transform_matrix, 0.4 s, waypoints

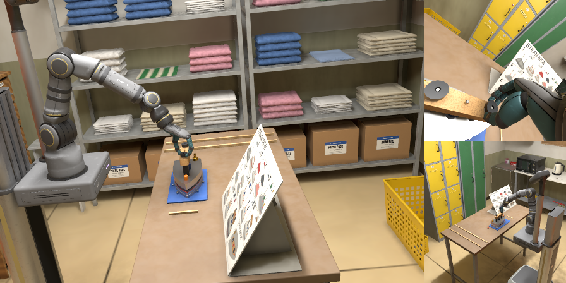R 505 -40 153, -1 2 -100, 90 -43 -2, 19, tips 12 23 104, 20 54 106, 5 55 105. Base. Camera 641 -1436 728, -2 93 -36, 100 -1 -9
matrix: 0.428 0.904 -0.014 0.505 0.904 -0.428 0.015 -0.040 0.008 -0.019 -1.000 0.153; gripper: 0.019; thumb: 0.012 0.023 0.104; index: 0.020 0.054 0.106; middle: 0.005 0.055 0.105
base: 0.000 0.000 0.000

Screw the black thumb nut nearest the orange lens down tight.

matrix: 0.994 0.109 -0.002 0.505 0.109 -0.994 0.003 -0.040 -0.002 -0.003 -1.000 0.153; gripper: 0.003; thumb: 0.015 0.034 0.101; index: 0.019 0.044 0.103; middle: 0.005 0.047 0.103
base: 0.000 0.000 0.001
